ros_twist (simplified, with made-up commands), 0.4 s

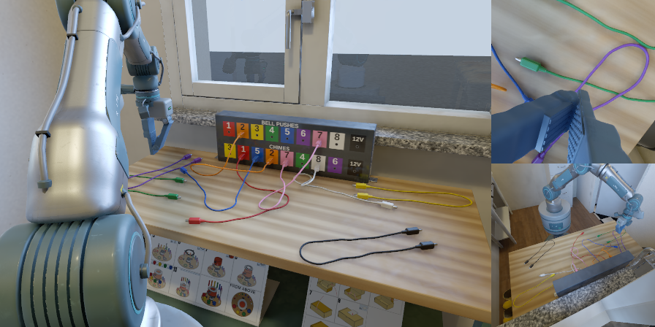R 472 505 98, 0 0 -100, -45 89 0, 0. Base. Camera -60 -317 460, 68 61 -40, 66 -75 -3

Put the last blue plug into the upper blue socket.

twist: {linear: {x: 0.075, y: -0.029, z: 0.026}, angular: {x: 0.10, y: 0.00, z: 0.34}}
gripper: {position: 0.034}
cmd_vel: {linear: {x: 0.000, y: 0.000}, angular: {z: 0.000}}
